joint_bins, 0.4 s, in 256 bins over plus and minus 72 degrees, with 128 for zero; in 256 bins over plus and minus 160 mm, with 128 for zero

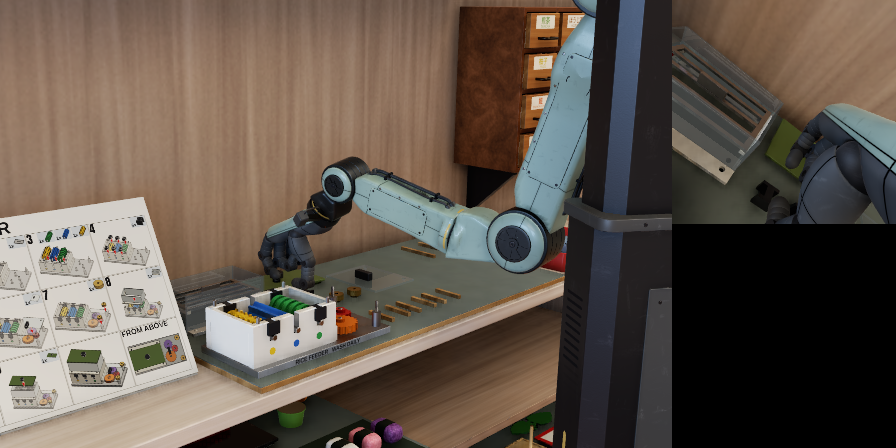R joints -45 11 95 -8 -65 11, 505 411 55, 6 3 -100, 82 57 7, 22, tips 22 27 129, 23 84 130, 8 52 89, -13 48 79. Torso joints 701. Base. Camera -1117 628 579, 95 -18 -24, -19 -98 1

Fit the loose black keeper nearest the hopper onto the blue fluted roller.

128 128 128 128 128 128 39 128 131 128 128 128 128 128 128 128 128 128 129 128 128 128 128
